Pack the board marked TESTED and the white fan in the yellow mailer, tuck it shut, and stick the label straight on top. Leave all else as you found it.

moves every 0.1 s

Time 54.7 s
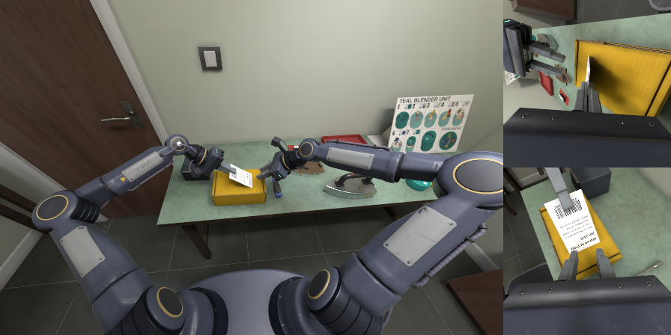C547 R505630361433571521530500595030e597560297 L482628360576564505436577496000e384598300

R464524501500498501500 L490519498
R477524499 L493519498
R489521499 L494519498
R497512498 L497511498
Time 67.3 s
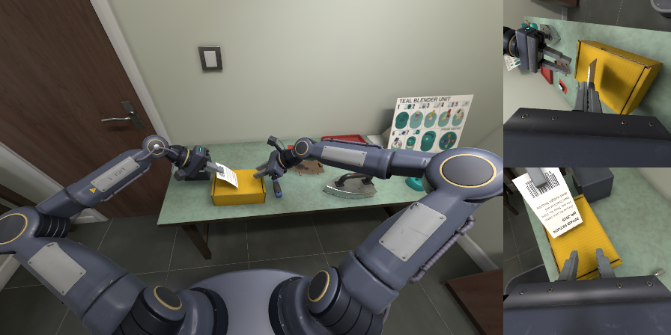C547 R506629363432571520528500596030e596561299 L474619355575564513436576489000e377593288

R517496500 L532503514500510500500e523507538
R497500499 L531507513500510500500e523512536
R483504498500499500500 L521511509500507500500e517510525
R479506498 L507515504
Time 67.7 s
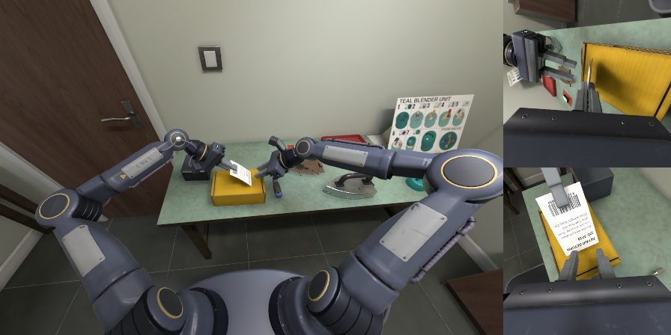C547 R504630362432571519527500596030e597561298 L485623360576564503436577497000e386597302

R480507497 L495516500
R481509497 L489517498
R483510497 L489517498
R487512498e493506513 L490518499
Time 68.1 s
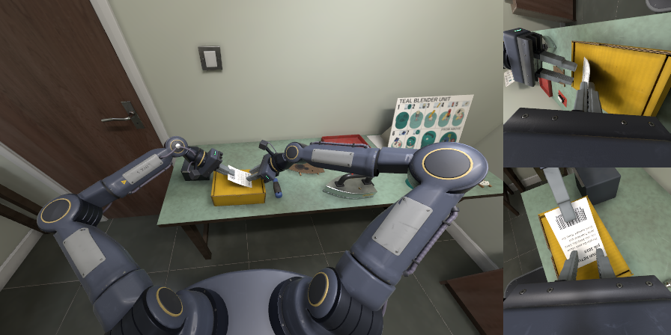C547 R496634362432571519527500596030e592561304 L481631360577564503436577497000e384601301

R491512498e496507511 L492519499
R494510499 L494519498
R496510499 L496514498
R498511499 L498507499
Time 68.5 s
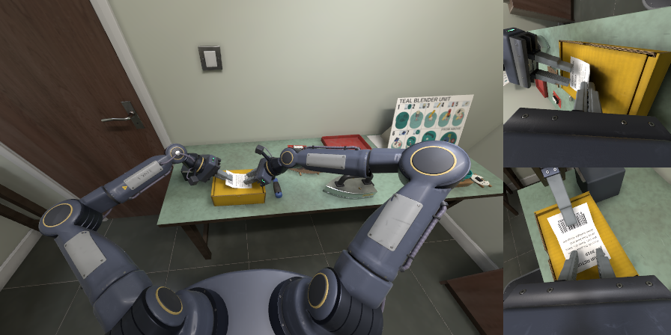C547 R494639362432571519527500596030e591564307 L478637360577564503436577497000e382606299

R499508499
hold
hold
L500499499500500500514
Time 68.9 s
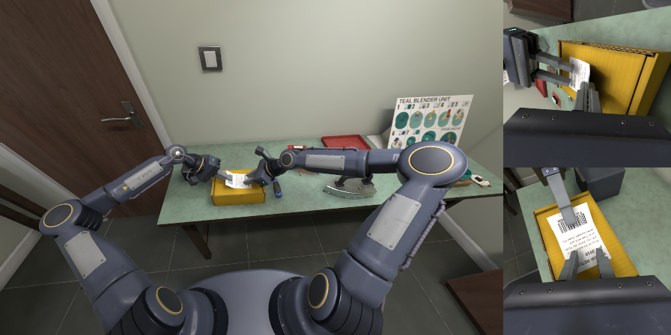C547 R494640362432570520527499596030e590564308 L478638360577564504436577497000e381606300

hold
hold
hold
hold
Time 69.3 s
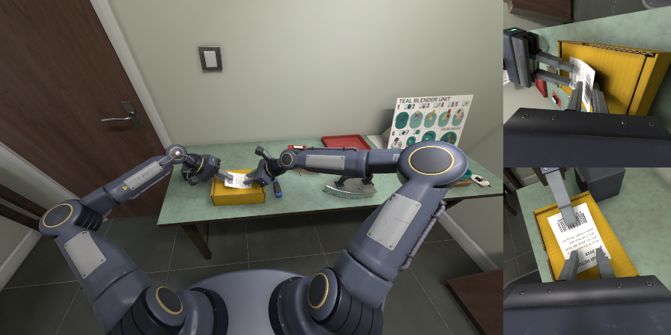C547 R494640362432570520527499596030e590564308 L478638360577564504436577497014e381606300

hold
hold
hold
L490497499
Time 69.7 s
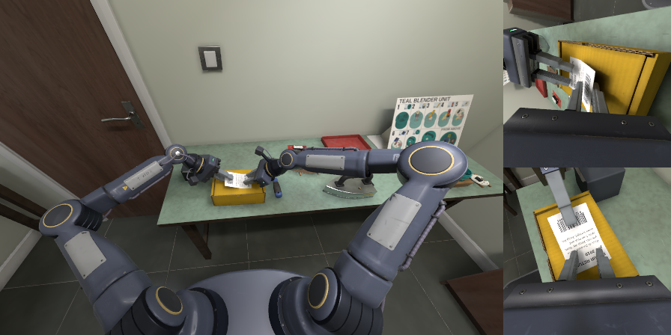C547 R494640362432570520527499596030e590564308 L478638360577564503436577497014e381606300

L480494498
L472488492500495500500
L470483485500489500500
L474479478500484500500
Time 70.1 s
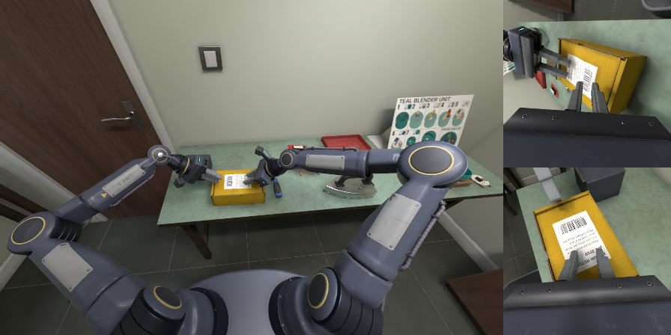C547 R494640362432570520527499596030e590564308 L466632356576564512437577490014e375603290

R500503498 L481479477500483500500e484471454
R500495498 L491487485500489500500e492479470
R497487498 L497495494e498492489
R482487499
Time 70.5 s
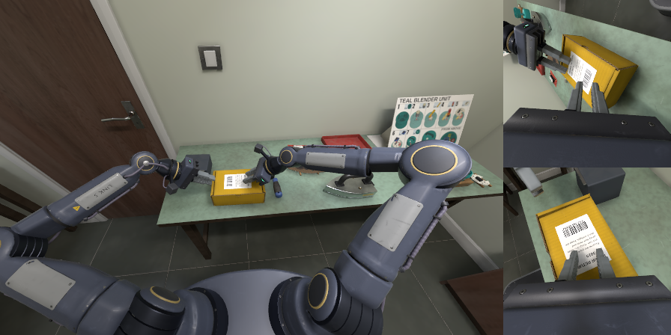C547 R492636362432571520527500596030e590563307 L462627351573564522438577481014e371595276

R469495497
R475508497
R491516498
R500512499
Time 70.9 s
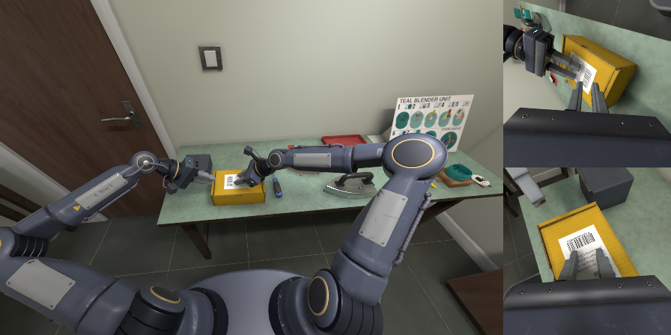C547 R484639361432570520527500596030e583562312 L463627351573564522438577481014e371595276

R501503498
R501495498
R497487498
R482487498
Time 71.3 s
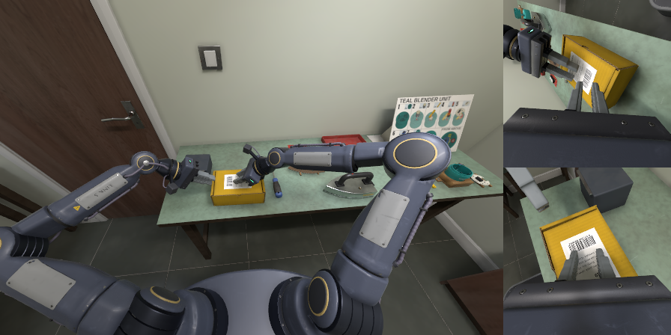C547 R483636361432571519527500596030e582561311 L463627351574564522438577482014e371595277

R470495497e477496511
R477508498e481503514
R490516499e490506511
R500512499e497506506
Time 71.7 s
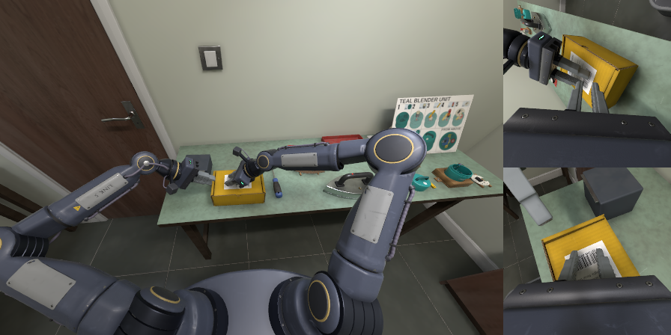C547 R474640361432570520527500596030e575561315 L463628351574564522439577482014e371595277

hold
R502504498
hold
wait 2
R511487495499501500540 L499494491500495500540
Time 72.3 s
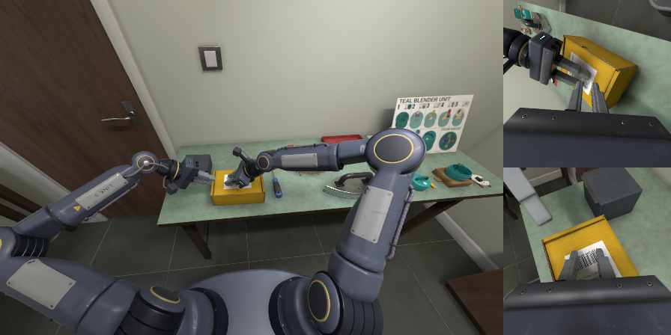C547 R475639360432570520527499596030e575561315 L463627350573564522439577481014e371595276

R521470492499502500540 L498489483500490500540
R529462490500503500540 L498487478501488500540
R533469489500504500540 L498488479501488500540
R534476490500504501540e526490467 L497488480500488500540
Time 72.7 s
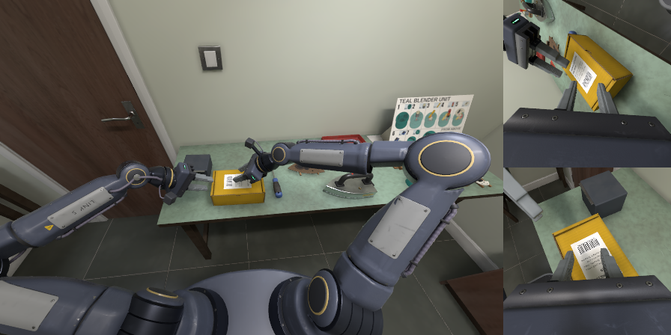C547 R487626357433570524533499595052e583554302 L461622342568564535443577471041e370586264

R533481490500503501535 L498488480499488500540
R531485491500503501500 L498489481500489500532
R527487492500503501500 L498491483500490500500
R525489492500503501500 L499495489500494500500
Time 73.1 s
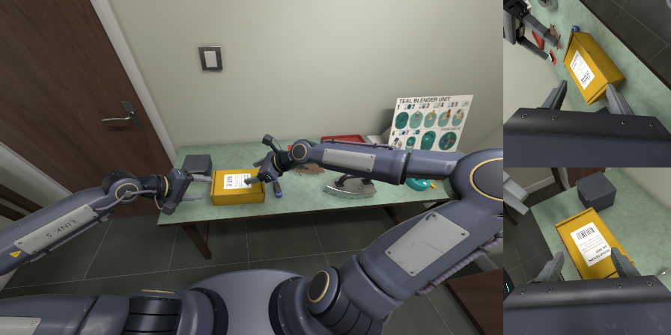C547 R500619353433569527537500593080e592551289 L460618335562564545448577462074e373576250

R524490492500503501500 L500498496
R523492493500503501500
R521493494
R513496495500501500500
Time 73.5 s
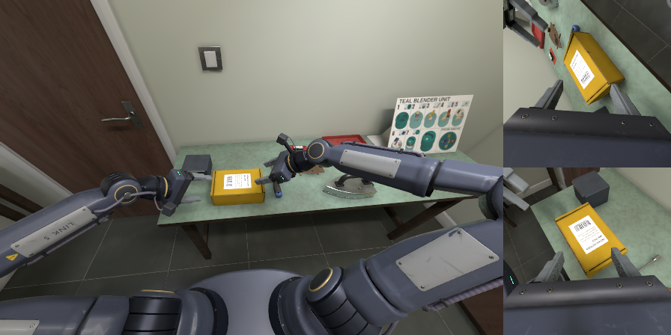C547 R509616351433568529540500592080e595549278 L460618335562564546448577462080e373575248

hold
R500499499
hold
hold
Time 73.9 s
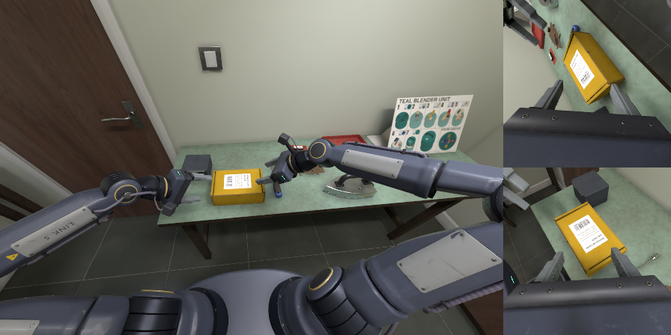C547 R509616350433568529541500591080e595548277 L460618335562564546448577462080e373575248

hold
hold
hold
hold
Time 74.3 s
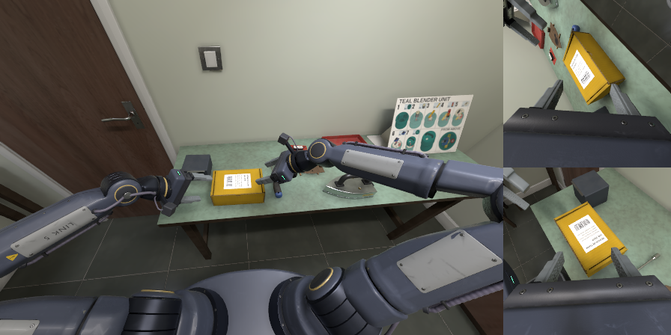C547 R509616350433568529541500591080e595548277 L460618335562564546448577462080e373575248

done
